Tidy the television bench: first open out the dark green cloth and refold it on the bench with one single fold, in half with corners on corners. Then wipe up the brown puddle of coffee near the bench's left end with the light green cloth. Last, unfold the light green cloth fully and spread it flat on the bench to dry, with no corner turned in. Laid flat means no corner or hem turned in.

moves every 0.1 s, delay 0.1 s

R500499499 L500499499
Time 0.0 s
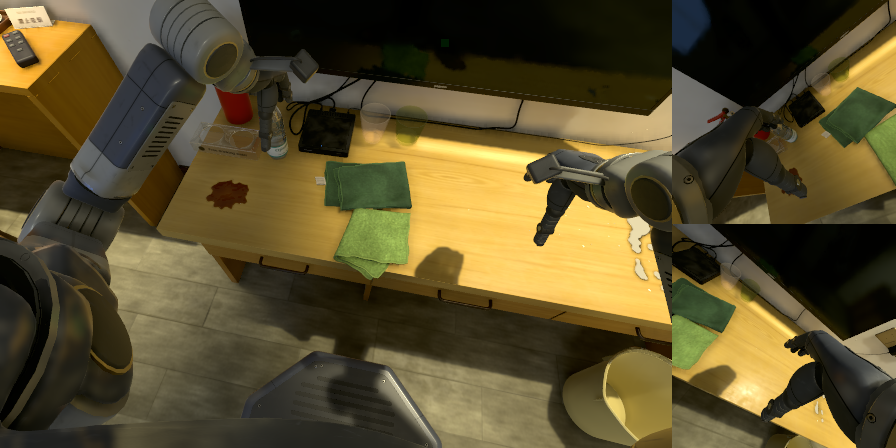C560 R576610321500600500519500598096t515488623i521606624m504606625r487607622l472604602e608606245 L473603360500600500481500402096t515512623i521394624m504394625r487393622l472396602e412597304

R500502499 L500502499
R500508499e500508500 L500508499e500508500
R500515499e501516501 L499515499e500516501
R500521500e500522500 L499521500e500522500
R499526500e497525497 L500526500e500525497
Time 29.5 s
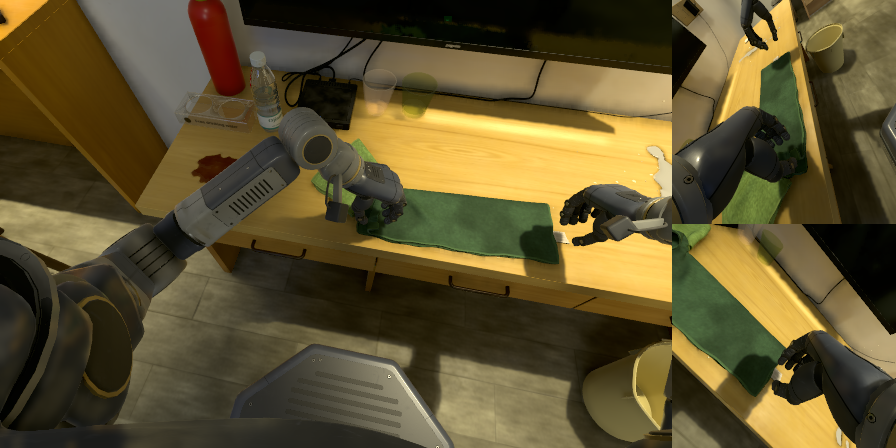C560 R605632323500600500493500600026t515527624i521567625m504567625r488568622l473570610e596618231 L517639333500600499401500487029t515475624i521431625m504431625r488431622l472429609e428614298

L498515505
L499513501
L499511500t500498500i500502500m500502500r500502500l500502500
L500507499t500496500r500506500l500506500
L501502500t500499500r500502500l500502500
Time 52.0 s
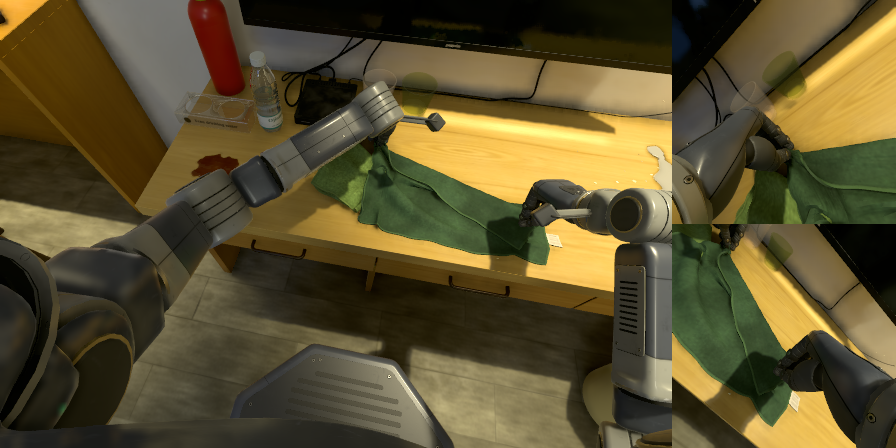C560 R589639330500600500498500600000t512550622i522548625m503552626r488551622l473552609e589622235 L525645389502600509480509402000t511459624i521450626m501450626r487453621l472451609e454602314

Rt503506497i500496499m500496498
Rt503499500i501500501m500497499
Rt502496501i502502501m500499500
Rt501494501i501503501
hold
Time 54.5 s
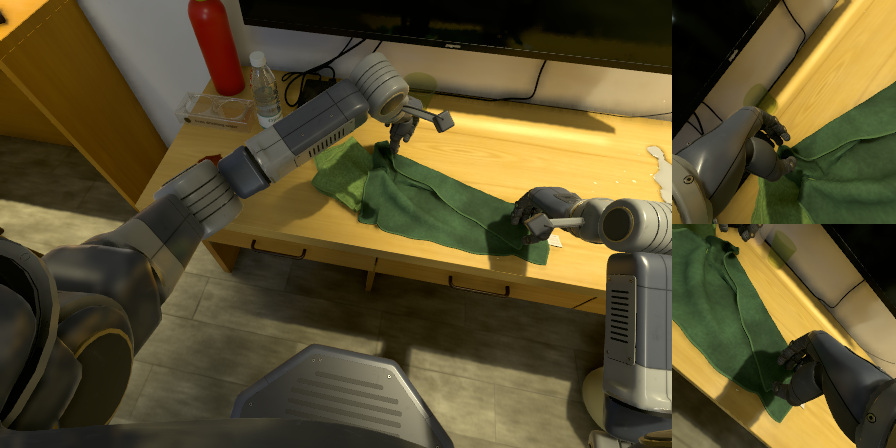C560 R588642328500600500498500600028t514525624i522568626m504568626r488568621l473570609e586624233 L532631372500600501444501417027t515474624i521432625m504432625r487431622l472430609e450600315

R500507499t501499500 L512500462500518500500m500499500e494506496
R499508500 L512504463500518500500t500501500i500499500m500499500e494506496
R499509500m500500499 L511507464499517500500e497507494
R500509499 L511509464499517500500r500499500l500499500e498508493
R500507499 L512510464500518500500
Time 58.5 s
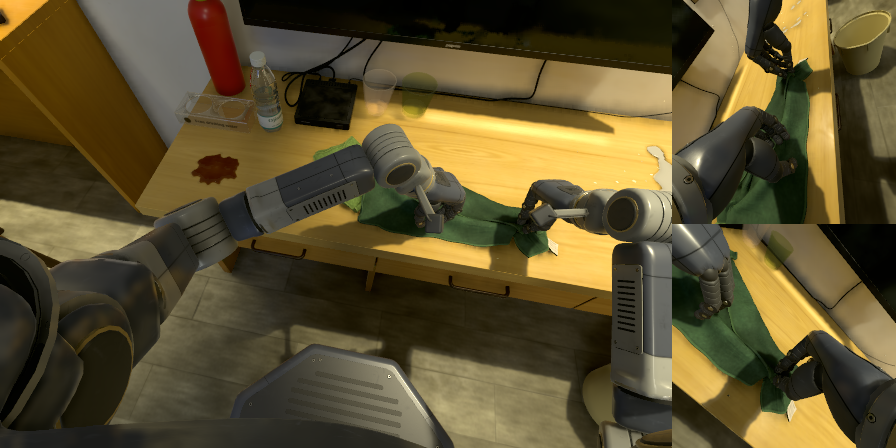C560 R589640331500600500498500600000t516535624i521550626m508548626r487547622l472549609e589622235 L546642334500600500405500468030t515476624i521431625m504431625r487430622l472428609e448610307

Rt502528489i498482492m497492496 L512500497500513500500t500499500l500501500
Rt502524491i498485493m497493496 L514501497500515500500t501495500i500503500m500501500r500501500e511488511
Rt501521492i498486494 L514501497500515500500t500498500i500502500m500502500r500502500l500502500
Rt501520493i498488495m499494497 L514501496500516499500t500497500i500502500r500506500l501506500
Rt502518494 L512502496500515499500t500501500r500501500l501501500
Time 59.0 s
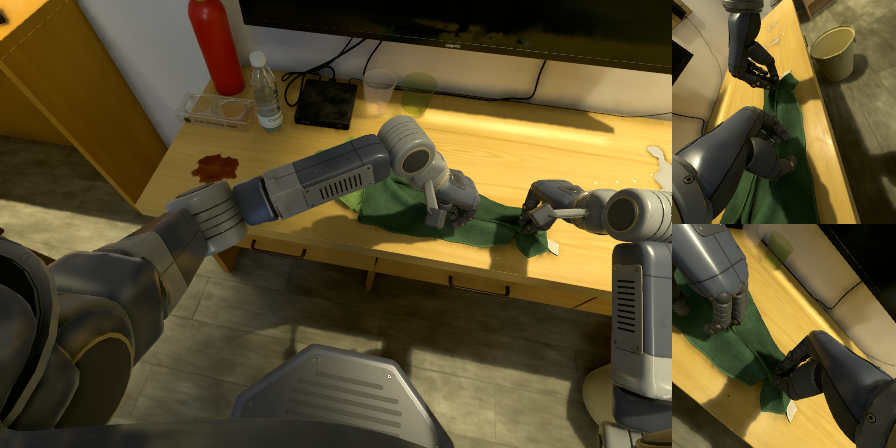C560 R589640331500600500498500600000t514534624i519549625m505548625r487547622l472549609e589622235 L552643333500600500400500492025t515473624i521433625m504432625r487432622l472430609e452605311

Rt502517495i501490496 L509505498501510500500l500499500
Rt502517495m500495498 L505508498501505500500
Rt502516495m500496498 L502510499500502500500i500499500
Ri499491497 L500511500
R502497499 L499507499
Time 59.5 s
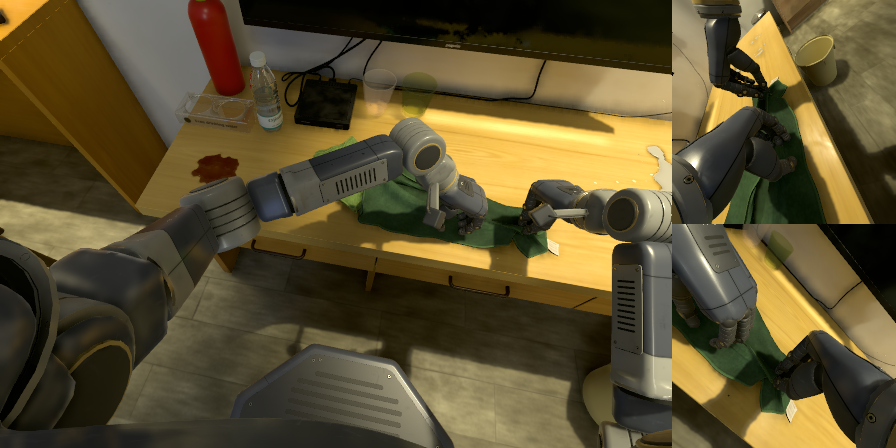C560 R589640331500600500498500600000t515533625i521548625m504547626r487547622l472549609e589622235 L556647332500600500400500505026t515473624i521433625m504433625r487432622l472430609e457603312

R506495498
R508494498t502515496
R507494498
R506495498
R506495498
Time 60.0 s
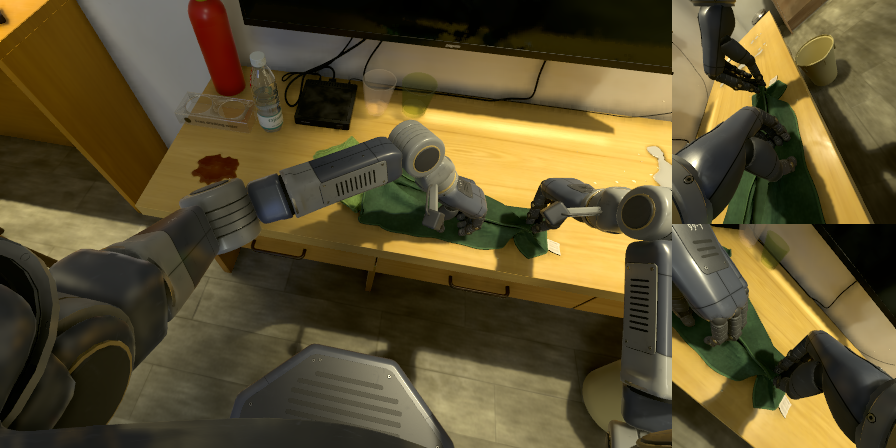C560 R592637330500600500498500600000t515534625i521550625m504548626r487547622l472549609e591621236 L556648332500600500400500505026t515474624i521433625m504433625r487432622l472430609e457604312

R505496499 Lm500499501
R503497499 Lt500501501
R501498499
hold
Lt500501500
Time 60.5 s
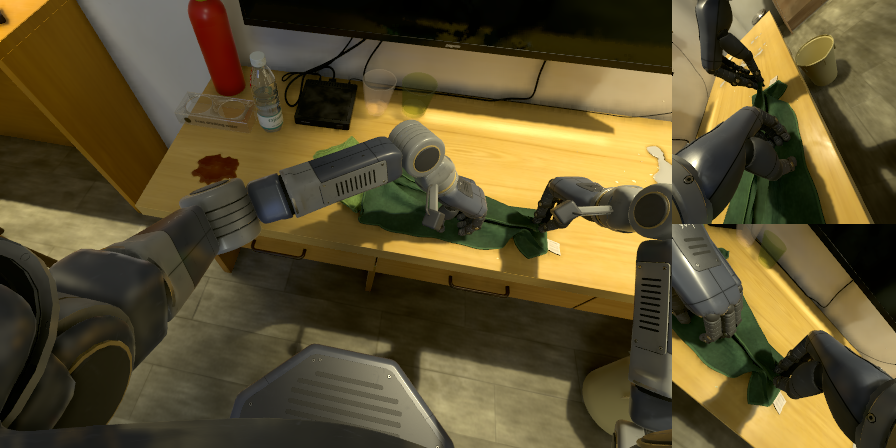C560 R595636330500600500498500600000t515535625i521550625m504548626r487547622l472549609e592620236 L556648332500600500400500505026t515474625i521433625m504433625r487432622l472430609e457604312

hold
R500498501t502517494i499489495
R503490508500501500500t503527489i499484493m501492496e513491507 Li500499501
R507483514500502500500t504533484i498480490m501490494
R509481518500502499500i499479490
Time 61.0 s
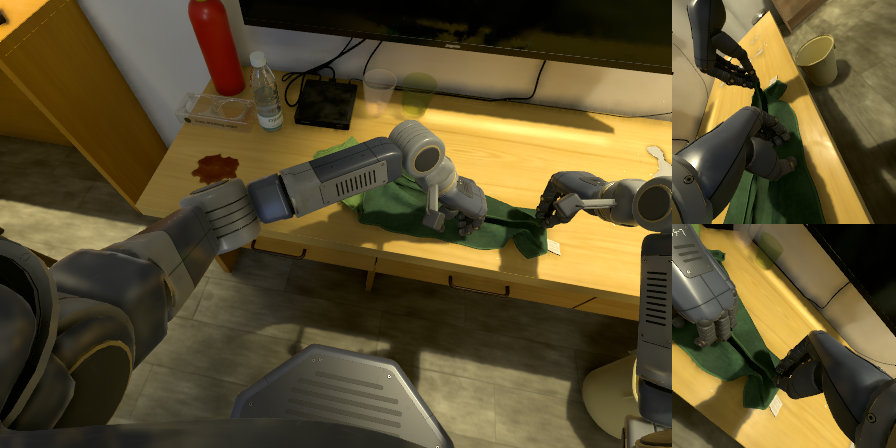C560 R596633333500600500499500600000t514535625i520550626m504548626r487547622l472549609e595619237 L556648332500600500400500505026t515474624i521433626m504433625r487432622l472430609e457604312

R508481519500502500500 Li501498500m500498500
R509484523501503500500 Lt500501500
R510489526501503500500
R511493530500503500500
R511497532500504500500
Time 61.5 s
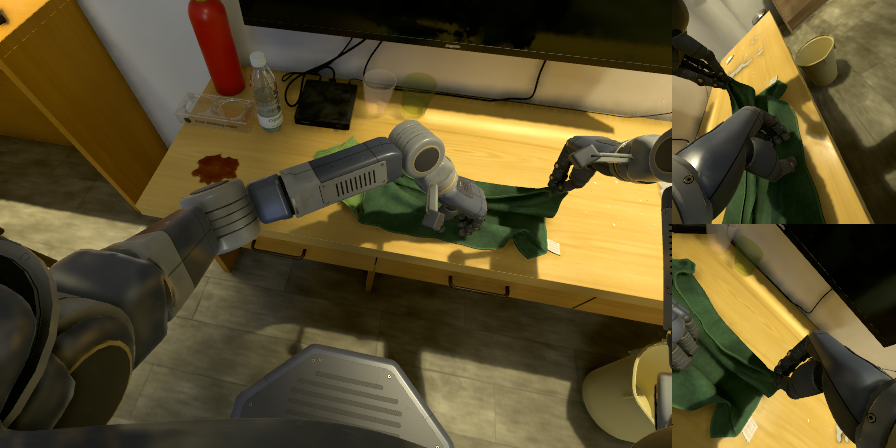C560 R601626345500600500504500600000t515536624i521550626m506548626r487547622l472549609e603610249 L556648332500600500400500505026t515474624i522433625m504432625r487432622l472430609e457604312

R511502532501505499500
R510508530501504499500e502488521 Li500498500
R510514528501504500500
R509518527500504500500 Li499498501
R508520526500504499500 Lt500502500m499500501
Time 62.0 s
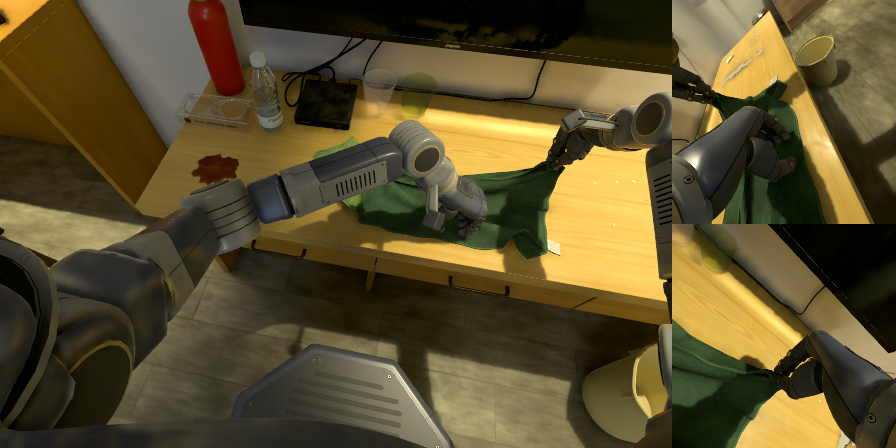C560 R607630362500600500512500599000t515536624i521550626m506548626r487547622l472549609e605603261 L556648332500600500400500505026t515474624i521433625m504432625r487432622l472430609e457604312

R508520524500503499500
R507521520497503500500
R506520517493503501500
R504519516492502501500 Lt500501501
R504517514493502501500 Li500497501m501499501
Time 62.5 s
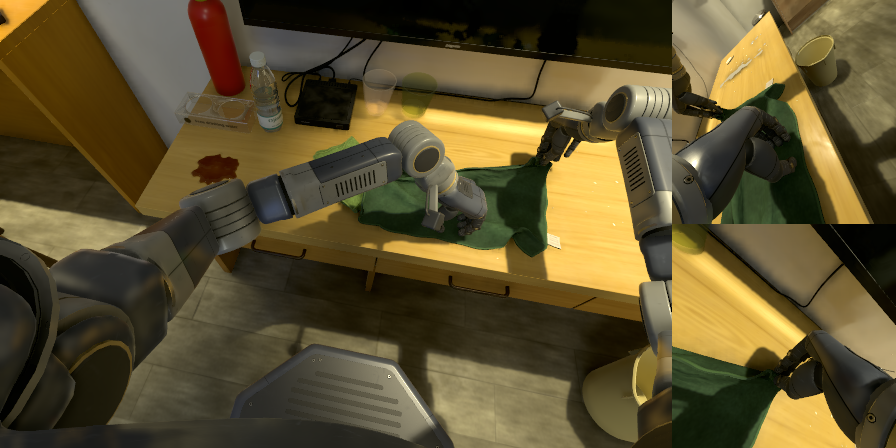C560 R611642374499600492518508598000t515536624i521550625m506548626r487547622l472549609e601598274 L556648332500600500400500505026t515474624i521433626m503433625r487432622l472430609e457604312

R502510508496502501500 Li501496500m501499500
hold
R500499499500500499500 Lm500499500
hold
hold
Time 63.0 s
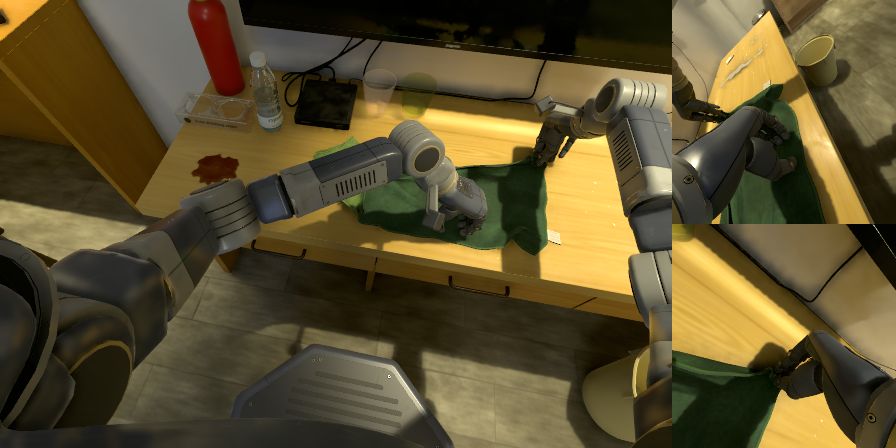C560 R612645377498599487519514597000t515536624i521550625m506548626r487547622l472549609e598593281 L556648332500600500400500505027t515474625i521431625m504432625r487432622l472430609e457604312

Li500499500
L498499500t500502500m500498500r500499500l500499500
L498485501t500503500
L496473504500498499500t500503500r500499500
L491472512500490499500t500501500i500501500
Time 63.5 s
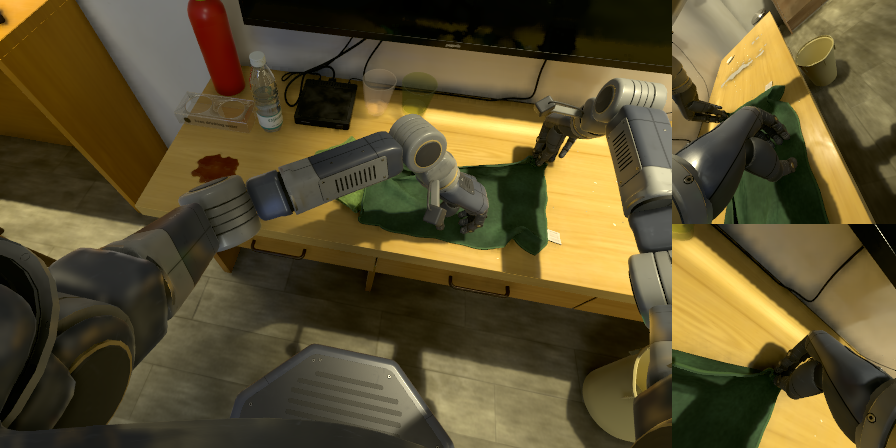C560 R612645377498599487519514597000t515536624i521550625m506548626r487547622l472549609e598593281 L556643332500600500400500505030t515476625i521430625m504431625r487431622l472429609e457603312

L486479520500482500500r500499500l500499500e488494506
L483486526500478500500t500499500
L480489530500477500500i500499500
L479489530500476500500
L480490530500476500500t500501500r500499500l500499500
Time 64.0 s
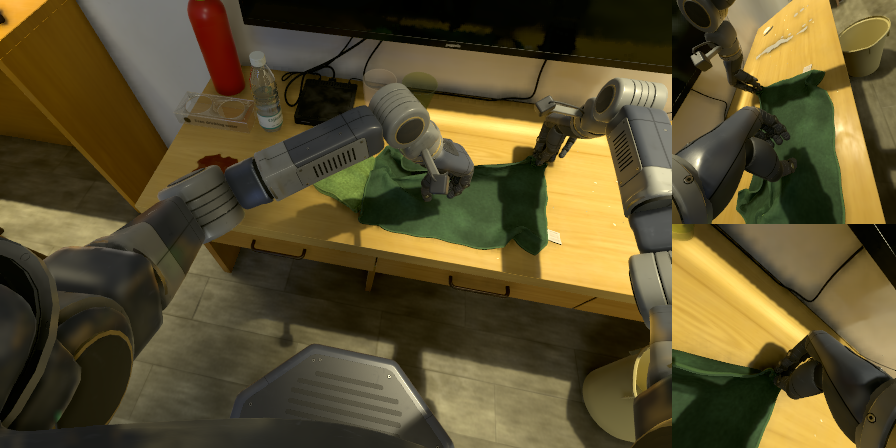C560 R612645377498599487519514597000t515536624i521550625m506548626r487547622l472549609e598593281 L547634346500600500405500469030t515476625i521431625m504430625r487430622l472428609e451601314

L481493531501476499500
L482495533502476499500m500499500
L483499534503476498500e496499500
R500499499 L483501535504477497500i500499500l500499500
L483502535505477497500
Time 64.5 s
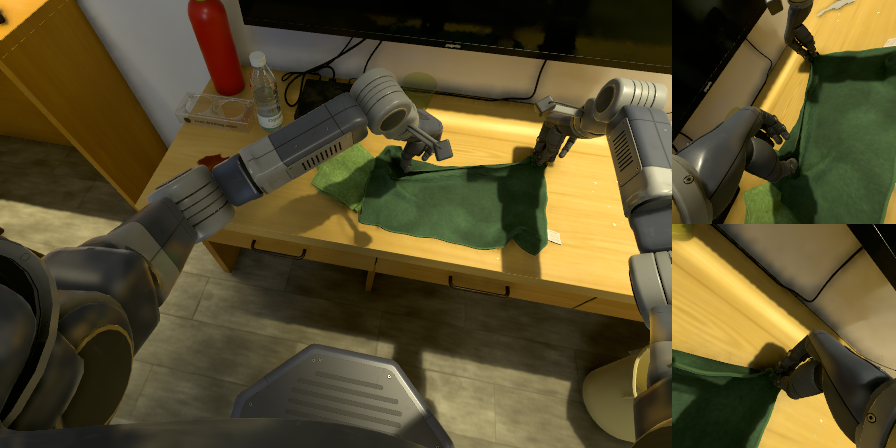C560 R612645377498599487519513597000t515536624i521550625m506548626r487547622l472549609e598593281 L537632364503600504429504430032t515477625i521430625m504430625r487429622l472428609e447601314

L484503534505476496500t500501500r500499500
L485503534505476496500
L487503530504480497500
L492501517502489499500
hold
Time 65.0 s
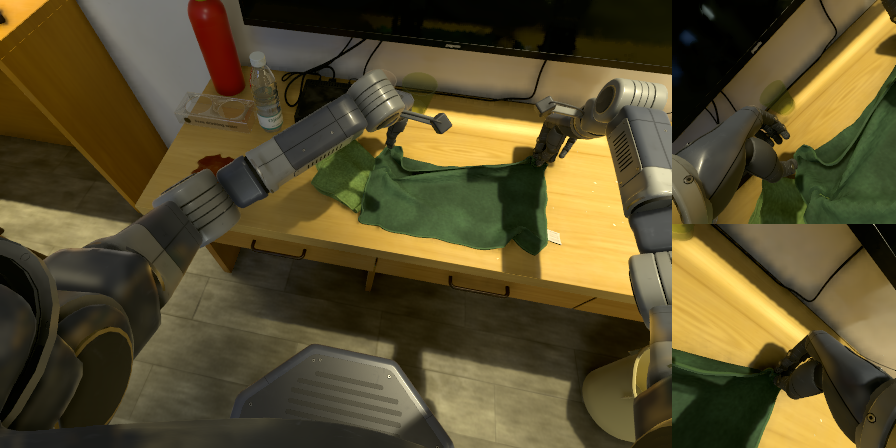C560 R612645377498599487519514597000t515536624i521550625m506548626r487547622l472549609e598593281 L529634382505599513463514408033t515477625i521429625m504429625r487428622l472427609e449602313

hold
L502501499500507500500t500499500i500501500r500501500
L504503499499515501500t500498500i499500500r500502500l500501500
L504503499498517502500i500501500m500501500e494493505
L504502499498517501500i500499500l501502500e495491506
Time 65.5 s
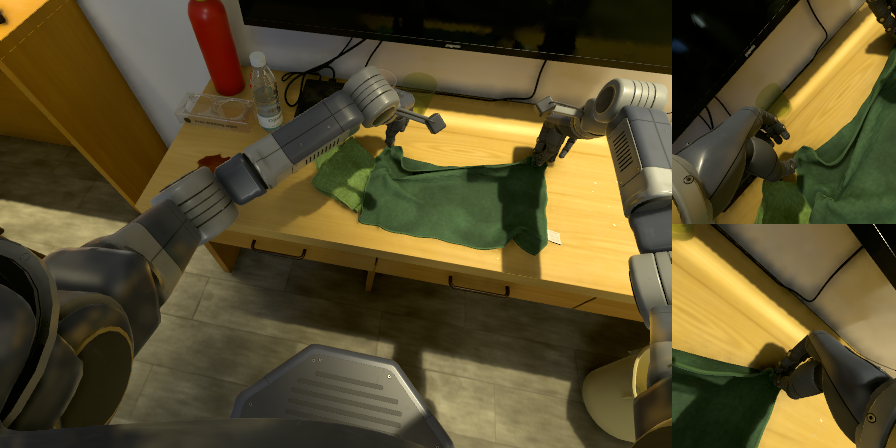C560 R612645377498599487519514597000t515536624i521550625m506548626r487547622l472549609e598593281 L531635382505599510449511415031t515476625i521430625m504430625r487430622l472427609e448601315

L503502500498517501500t500495499i500502500m500502500
L503503500498517501500t500499500m500502500r500501500l500502500
L504504500498517501500t500496499
L504506499499516501500t500501500i500501500
L502509499500510500500
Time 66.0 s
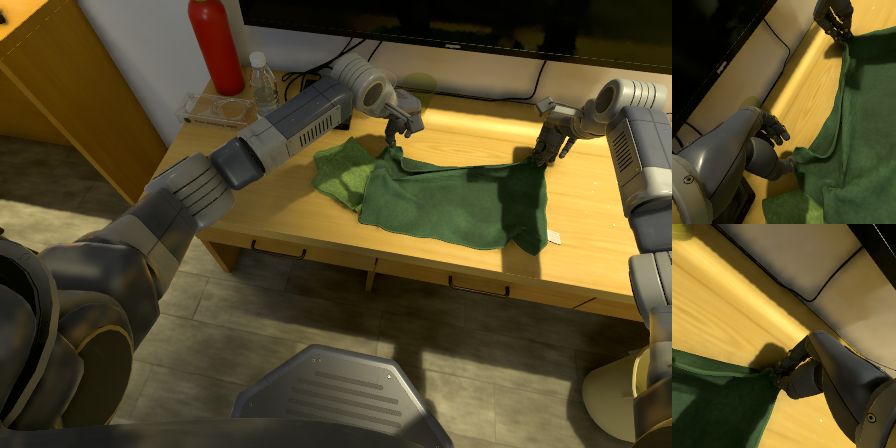C560 R612646377498599487519514597000t515536624i521550625m506548626r487547622l472549609e598593281 L533637382505600505424507435026t515472624i521432625m504432625r487431622l472430609e448597317

L500513499
L499517499
L500516500
L500510499
L500503499
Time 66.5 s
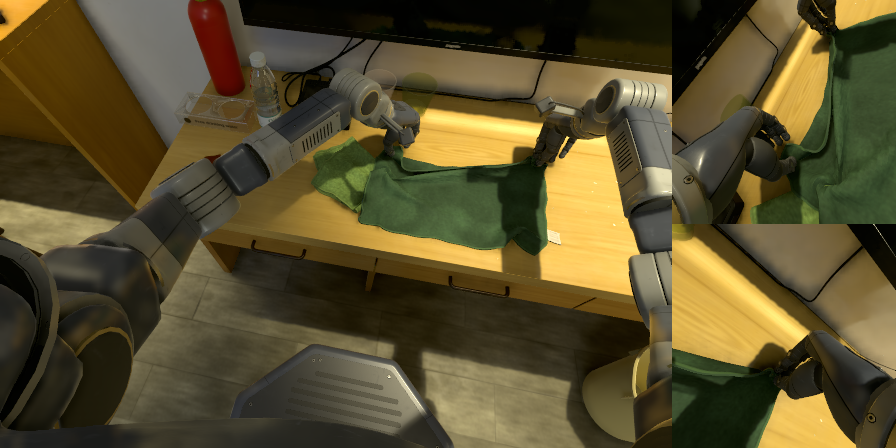C560 R612646377498599487519514597000t515536624i521550625m506548626r487547622l472549609e598593281 L533645382506600505422507437027t515474624i521432625m504432625r487431622l472430609e449599315

hold
Lt500497500i500504500m500504500r500505500l500505500
Lt500496500m500505500r500506500
Lt500496500i500505500m500505500r500506500l500506500
Lt500496500i500505500m500505500r500506500l501506500
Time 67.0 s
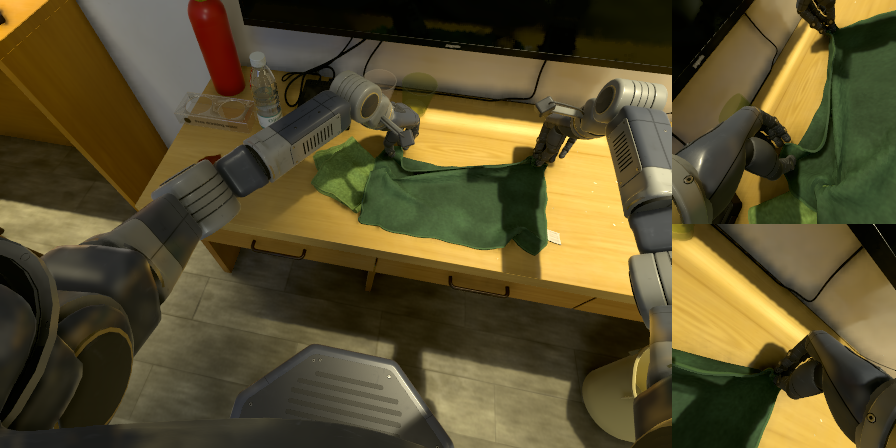C560 R612646377498599487519514597000t515536624i521550625m506548626r487547622l472549609e598593281 L534645382506600505422507437020t515471624i521436625m504436625r487436622l472434609e449600315

Lt500497500i500505500m500505500r500506500l501506500
Lt500497500i500505500m500505500r500506500l500506500
Lt500496500i500505500m500505500r500506500l500506500
Lt500496500i500505500m500505500r500506500l500506500
Lt500496500i500505500m500505500r500506499l500506500
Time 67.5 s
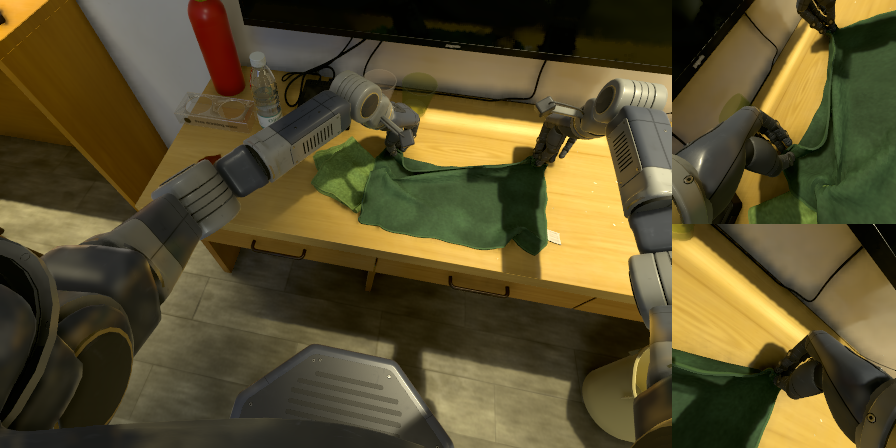C560 R612646377498599487519514597000t515536624i521550625m506548626r487547622l472549609e598593281 L534645382506600505422507437007t515466624i521443626m504444626r487446622l472444610e449600315

Lt500496500i500505500m500506500r500506499l500506500
Lt500496500i500506500m500506500
Lt500495500i500506499m500506500
Lt500493499i500506498m500504499
Lt500495499i500504499
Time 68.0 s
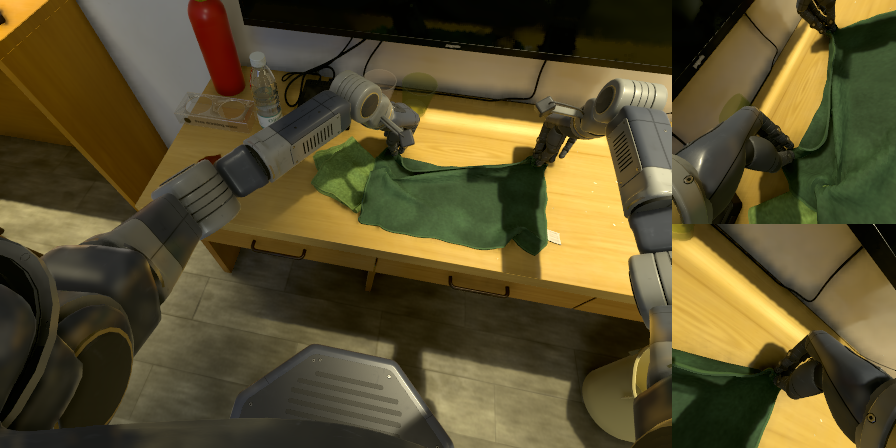C560 R612646377498599487519514597000t515536624i521550625m506548626r487547622l472549609e598593281 L534645382506600505422507437000t515464625i521449626m504451627r487452621l472451610e449600315

Lt500490497i499506498m500504498
Lt501486496i499508497m501505498
Lt501484494i499510496m501505497
Lm501505497
hold
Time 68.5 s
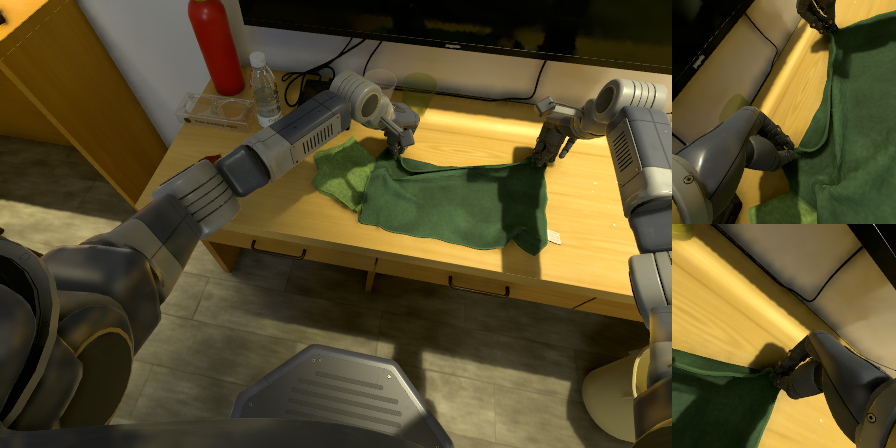C560 R612646377498599487519514597000t515536624i521550625m506548626r487547622l472549609e598593281 L534645382506600505422507437000t515463625i522450625m504452626r487452621l472451610e449600315

hold
R499494498502500500500 L497494501500493500500t501481494i498510496m500506497
R499488496504500499500 L495490502500485499500t503472488i497515493m501509495
R499487495504500499500 L494489503501483499500t504465483i496519491m501511494
R498489496503500499500 L494490504502483499500e499500501
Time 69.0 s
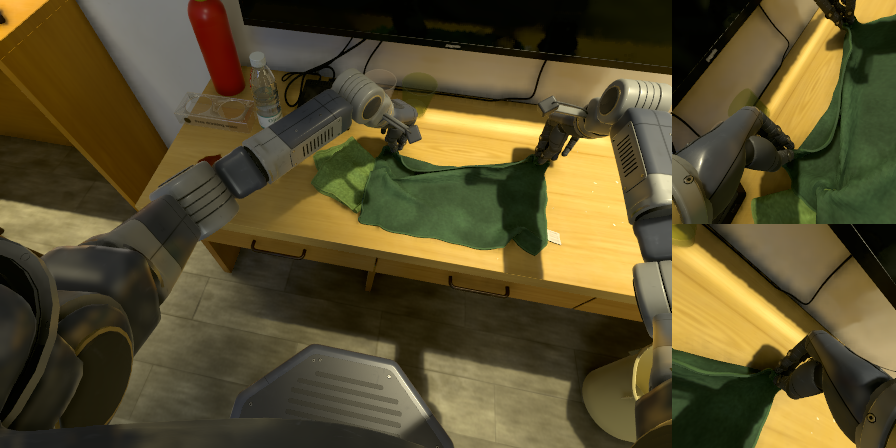C560 R612643376499600490519510598000t515536624i521550625m506548626r487547622l472549609e599594278 L532643383506600506432508427000t515462625i522450626m505452626r487452621l472451610e449600315

R499492497503500499500 L494492504502483499500
R499493498503500500500 L494493505501483499500
R499493498503500500500 L494494505501483499500
R499494498e503500494 L494494504502483500500
R499494497502500499500e504500495 L493495504502483500500
